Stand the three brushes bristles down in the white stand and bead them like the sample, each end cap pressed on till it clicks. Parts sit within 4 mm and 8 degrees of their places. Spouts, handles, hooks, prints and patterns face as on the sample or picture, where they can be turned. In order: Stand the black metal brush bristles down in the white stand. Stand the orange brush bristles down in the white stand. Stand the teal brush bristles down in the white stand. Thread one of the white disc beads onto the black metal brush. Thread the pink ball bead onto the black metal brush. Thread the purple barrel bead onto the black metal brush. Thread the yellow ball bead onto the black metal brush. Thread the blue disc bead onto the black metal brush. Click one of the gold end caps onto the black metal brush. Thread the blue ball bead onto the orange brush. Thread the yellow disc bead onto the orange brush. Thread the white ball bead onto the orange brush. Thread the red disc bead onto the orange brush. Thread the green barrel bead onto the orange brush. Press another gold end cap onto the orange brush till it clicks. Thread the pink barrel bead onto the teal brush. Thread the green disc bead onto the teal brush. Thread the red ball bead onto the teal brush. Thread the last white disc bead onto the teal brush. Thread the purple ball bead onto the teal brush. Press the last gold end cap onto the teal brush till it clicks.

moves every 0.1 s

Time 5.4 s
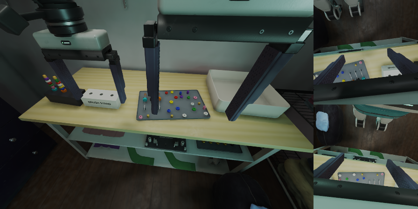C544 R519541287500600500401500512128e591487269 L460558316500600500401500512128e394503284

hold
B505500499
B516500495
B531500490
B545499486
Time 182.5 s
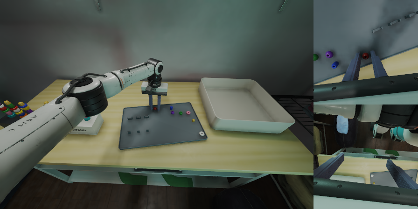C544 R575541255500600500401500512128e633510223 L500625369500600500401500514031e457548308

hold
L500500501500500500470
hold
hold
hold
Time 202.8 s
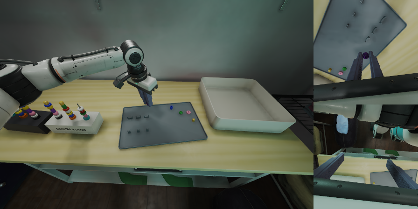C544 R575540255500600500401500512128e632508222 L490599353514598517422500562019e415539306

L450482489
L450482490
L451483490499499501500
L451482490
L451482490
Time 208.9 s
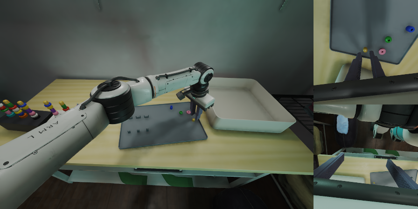C544 R575540255500600500401500512128e632508222 L553616347518598510449500586024e477547301

hold
L500503501501500499500e495499502
L500507501502500498500e491501504
L499512501501500498500
L500516500501500498500
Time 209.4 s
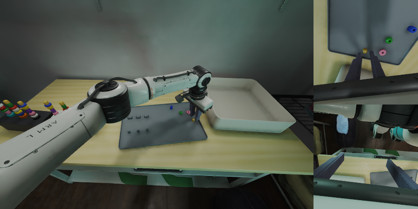C544 R575540255500600500401500512128e632508222 L553618347520597512449500586024e474548302

L500513500
L500509500500500500500
L500505500
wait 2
L500499500500500500476
hold
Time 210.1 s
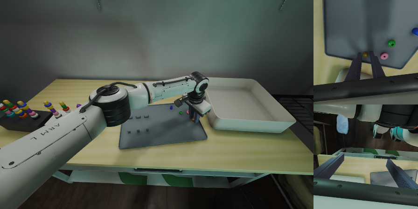C544 R575540255500600500401500512128e632508222 L553623347521597512449500586024e474550302

hold
hold
hold
hold
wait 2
L500492500
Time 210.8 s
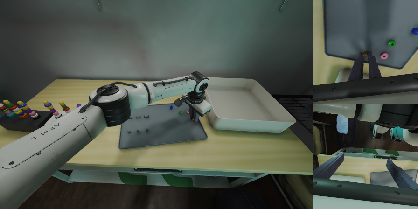C544 R575540255500600500401500512128e632508222 L553623347521597512449500586014e474550302

L498483500
L488472499
L477466498500499500500
L463471498499498500500e454484515
L453480497499498500500
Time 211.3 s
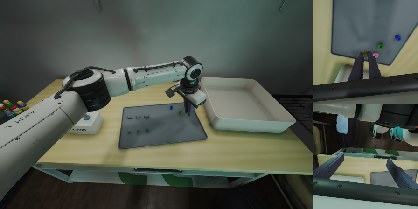C544 R575540255500600500401500512128e632508222 L541608346521597513448499585014e461543308

L449485496499498500500
L448485496499498500500
L448485496499498501500
L448486496499498501500e452491497
L448486497499498500500e453490494
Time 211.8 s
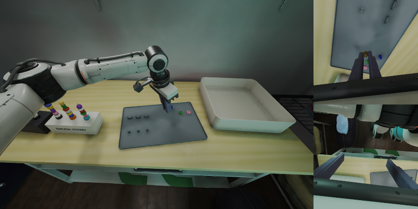C544 R575540255499600500401499512128e632508222 L513600345521597514444500583014e431540310

L448485497499498500500
L448485496499498501500
L448485496499498501500
L448486496499498501500
L448485496499497500500
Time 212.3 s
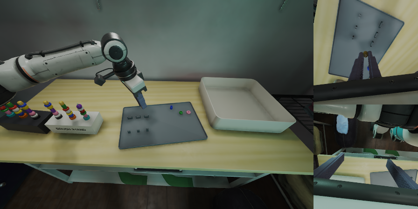C544 R575540255500600500401500512128e632508222 L484591343520597515441500581014e406537302

L448485497e461494476
L449485497500498500500e465493475
L449486497500497501500e468494474
L449486496
L449485496499498500500
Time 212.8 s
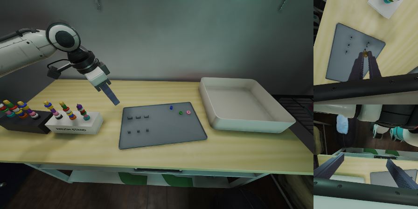C544 R575540255500600500401500512128e632509222 L456584341519597516438500578014e386535288

L449485497499497500500
L449485497
L449486497500498501500
L449488497500498501500
L452490497500498501500
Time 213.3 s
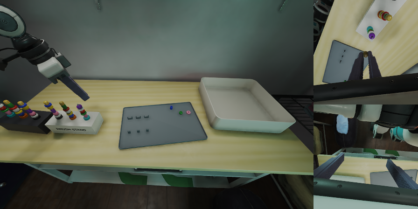C544 R575540255500600500401500512128e632509222 L428576340519597516434500575014e374534272

L464494498500498501500
L477498499
L489500499
hold
hold
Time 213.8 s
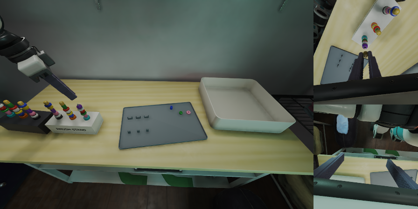C544 R575540255500600500401500512128e632508222 L419575339518597516433500574014e371535267

hold
L501507501
L501514501
L500517501
L500516500
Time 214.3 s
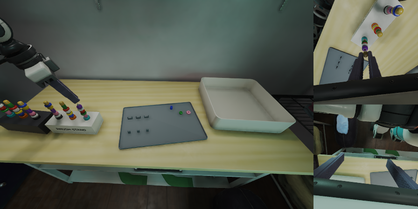C544 R575540255500600500401500512128e632508222 L419581340518597516433500574014e371536266

L500513500
L500511500
L500510500
L500509500
L500512500
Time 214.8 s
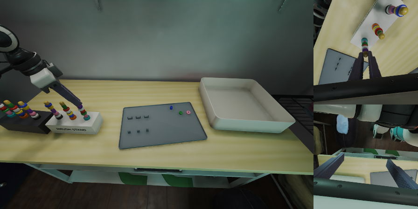C544 R575540255500600500401500512128e632509222 L419584340518597517433499574014e370537266

L499515500
L499515500
hold
hold
L499510500
L499506500e501498500
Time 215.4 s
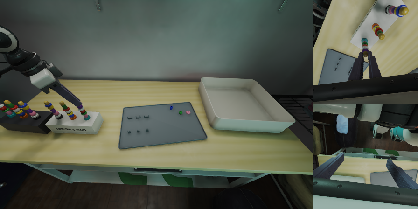C544 R575541255500600500401500512128e632509222 L419584340518597517433499574014e370537265

L500501500e501496500
L500497500
hold
L500497500
hold
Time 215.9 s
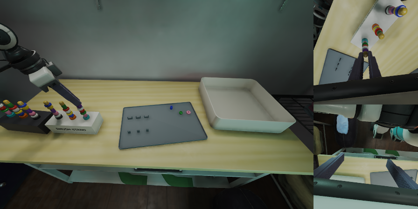C544 R575540255500600500401500512128e632508222 L419583339518597516433500574014e371536265

hold
hold
L500502500
L500504500500500500510
L500504500
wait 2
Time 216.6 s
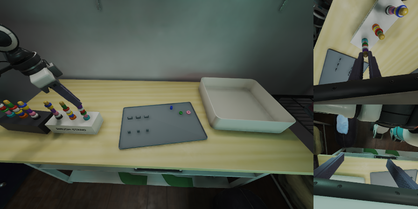C544 R575540255500600500401500512128e632508222 L419584340518597516433500574014e370536265

hold
hold
hold
hold
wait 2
L500492500
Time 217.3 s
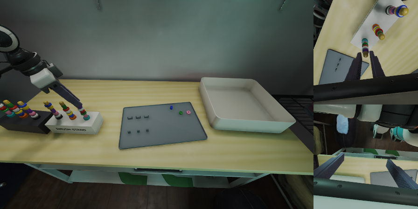C544 R575540255500600500401500512128e632508222 L419585339518597516433500574024e370536265

L500482500
L500468497
L499460490500500500540
L498466474500500500540
L496477459500500500540
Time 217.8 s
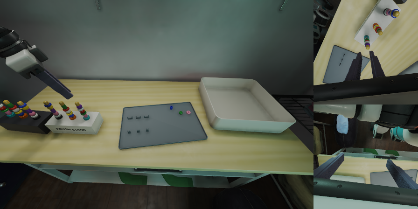C544 R575540255500600500401500512128e632508222 L418569334518597516433500575024e370533264

L494487453500500500540
L495494453499500499540
L496498463499500499520
L498499477499500500500
L499500489
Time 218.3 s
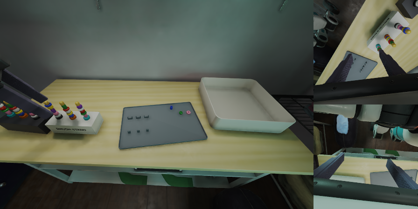C544 R575540255500600500401500512128e632508222 L416565313518597517433499574080e365535248

hold
hold
hold
hold
hold
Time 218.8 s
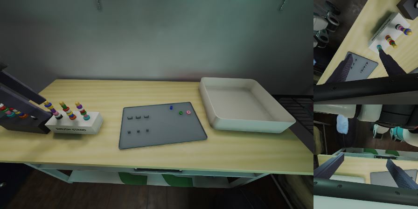C544 R575540255500600500401500512128e632508222 L416565312518597516433500574080e365535248

hold
hold
hold
hold
hold
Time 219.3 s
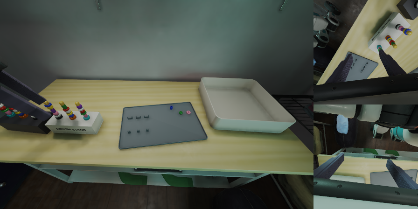C544 R575540255500600500401500512128e632508222 L416565312518597516433500574080e365535248

done
